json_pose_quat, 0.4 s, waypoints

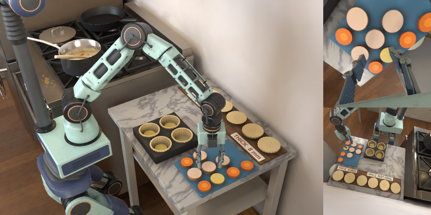R 376 -380 881, 0 0 -100, 83 -56 0, 64. Base. Camera -293 -1140 1941, 41 67 -62, 83 -55 -4
{"arm": {"position": [0.376, -0.380, 0.881], "rotation": [0.002, -0.883, -0.470, 0.000], "gripper": 0.064}, "base": [0.000, 0.000, 0.000]}

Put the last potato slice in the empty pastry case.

{"arm": {"position": [0.387, -0.415, 0.864], "rotation": [-0.004, -0.925, -0.380, 0.000]}}
